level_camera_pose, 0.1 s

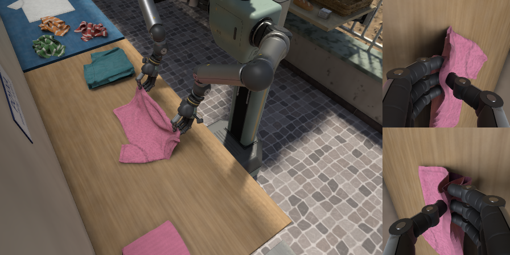R -270 950 1065, -49 81 -33, 67 59 44, 0, tips 0 -7 143, 23 11 147, 0 11 145, -23 11 147. L -76 950 777, -50 80 -33, -67 -60 -44, 1, tips 0 7 143, 23 -12 147, 0 -11 145, -23 -11 146. Base. Camera 1898, -1 77 64, 100 1 0
R433737516451581467567559544000t500500500i500500500m500500500r500500500 L481737444450580467433440456001t500500500i500500500m500500500r500500500 B500500500

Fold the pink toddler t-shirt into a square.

R436741518449579466566561544000t500511494m500485493 L484741446450580467434440456000t500489495i500501499m500515492
